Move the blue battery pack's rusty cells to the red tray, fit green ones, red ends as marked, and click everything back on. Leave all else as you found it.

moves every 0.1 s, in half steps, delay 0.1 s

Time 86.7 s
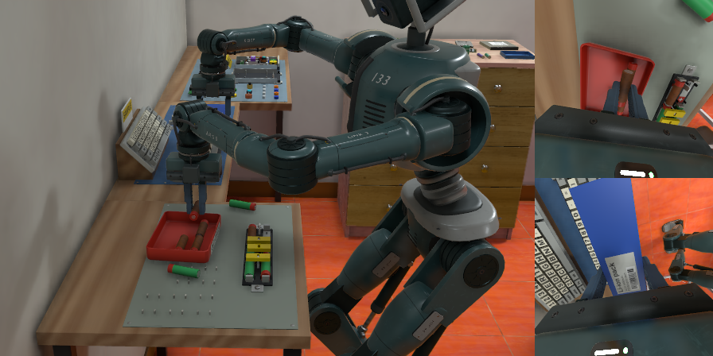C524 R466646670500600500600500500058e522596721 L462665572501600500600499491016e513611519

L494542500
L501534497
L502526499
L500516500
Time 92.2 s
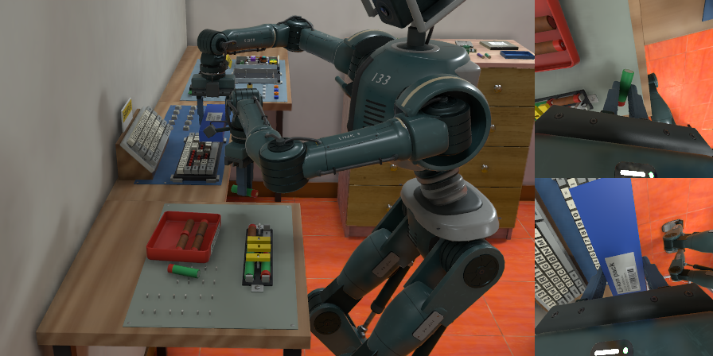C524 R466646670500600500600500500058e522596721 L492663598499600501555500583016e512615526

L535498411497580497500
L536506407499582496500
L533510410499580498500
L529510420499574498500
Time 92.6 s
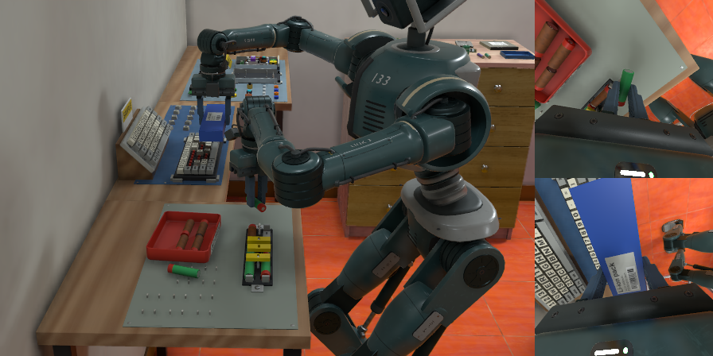C524 R466646670500600500600500500058e522596721 L498663581500600501590500544016e517615511

L525510433497564499500
L520508450497548499500
L513506467499532498500
L506502486
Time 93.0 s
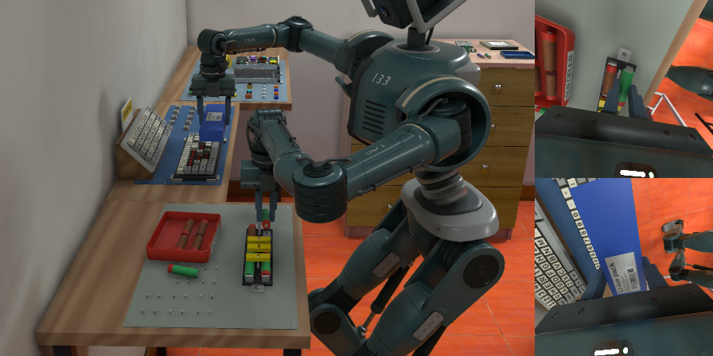C524 R466646670500600500600500500058e522596721 L503665568500600500600500502016e526614496

hold
hold
hold
hold
L499514498
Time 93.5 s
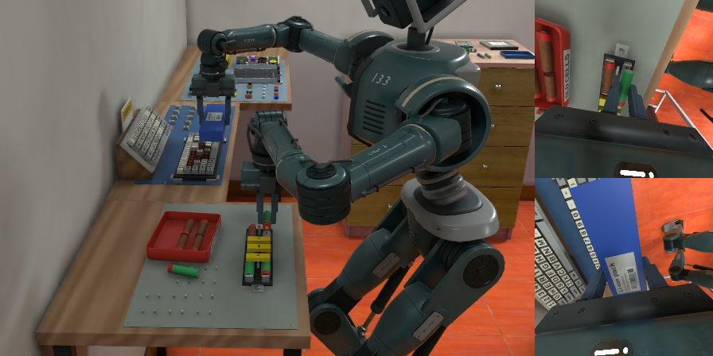C524 R466646670500600500600500500058e522596721 L504665567500600500600500500016e526614496

L500528500
L500532500
L500528500
L500526500
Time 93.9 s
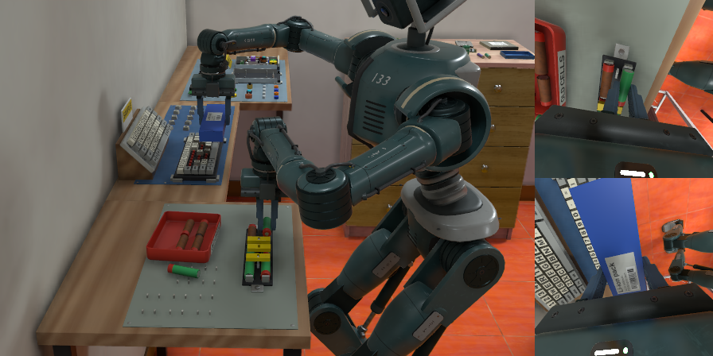C524 R466646670500600500600500500058e522596721 L504671567500600500600500500016e527617496

L500528500
L500536500e503510501
L500538500
L500542500
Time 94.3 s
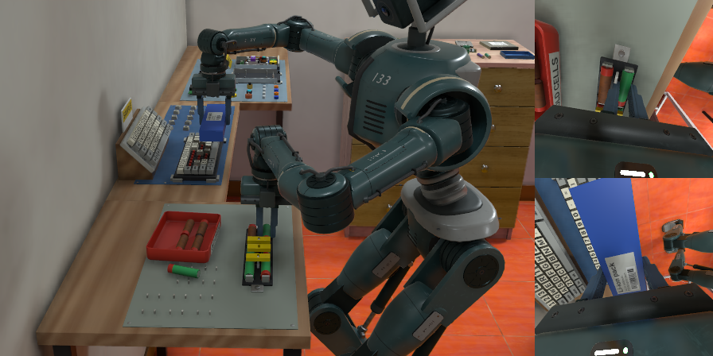C524 R467645670499600500600501500058e522596721 L504674567499600500600501500016e527618496

L500540500
L500526500
L500512500
L500508500
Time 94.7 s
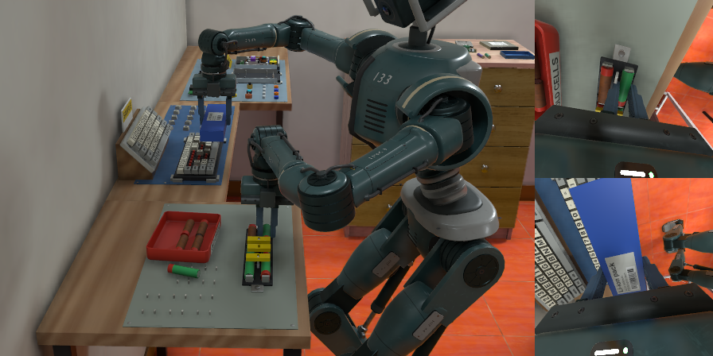C524 R467646670500600500600500500058e522596721 L503674567500600500600500500016e527618496

hold
hold
hold
L500500500
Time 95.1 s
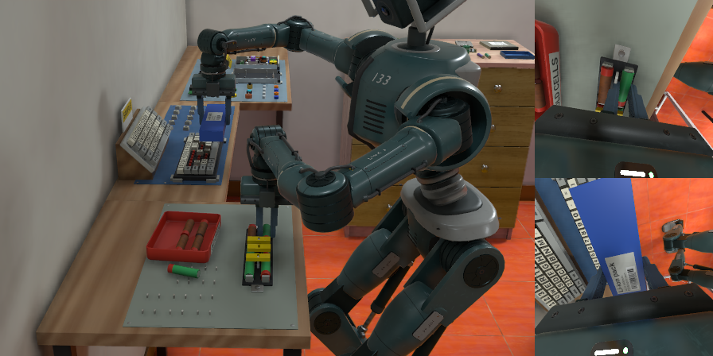C524 R466646670500600500600500500058e522596721 L503674567500600500600500500016e527618496

hold
hold
hold
L500500500500500500510
L500500500500500500505
